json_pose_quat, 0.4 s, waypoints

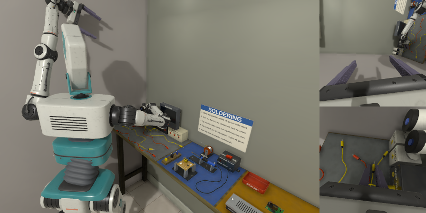R 660 -238 829, 40 36 -84, 67 -74 1, 18. L 452 41 1616, 62 -64 -45, -51 10 -85, 128. Base. Camera -722 -426 1516, 94 2 -34, 4 -100 4
{"right": {"position": [0.660, -0.238, 0.829], "rotation": [0.099, -0.895, -0.346, -0.264], "gripper": 0.018}, "left": {"position": [0.452, 0.041, 1.616], "rotation": [0.122, -0.436, 0.731, -0.511], "gripper": 0.128}, "base": [0.000, 0.000, 0.000]}

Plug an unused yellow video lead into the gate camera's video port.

{"right": {"position": [0.660, -0.238, 0.818]}}
